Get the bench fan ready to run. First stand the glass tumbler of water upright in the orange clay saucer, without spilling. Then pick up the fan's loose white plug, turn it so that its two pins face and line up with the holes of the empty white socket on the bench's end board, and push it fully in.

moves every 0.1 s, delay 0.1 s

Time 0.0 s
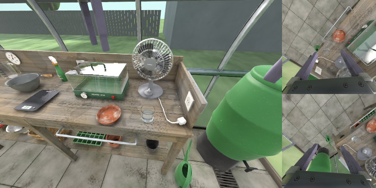C539 R548517269500600500438500579080e561469216 L470519327500600500438500579080e420470306

hold
R500501500 L500501500
R500505500e500505500 L500505500e500505500
R500510500e500510500 L500510500e500510500
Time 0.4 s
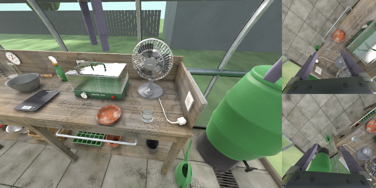C539 R548517269500600500438500579080e561469216 L470519327500600500438500579080e420471306

R500515500e500515500 L500515500e500515500
R500518500e500518500 L500518500e500518500
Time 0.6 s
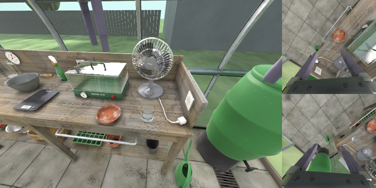C539 R548517269500600500438500578080e561469216 L470519327500600500438500579080e420471306

R500523500e500522500 L500523500e500521500
R500527500e501524499 L500527500e499523499
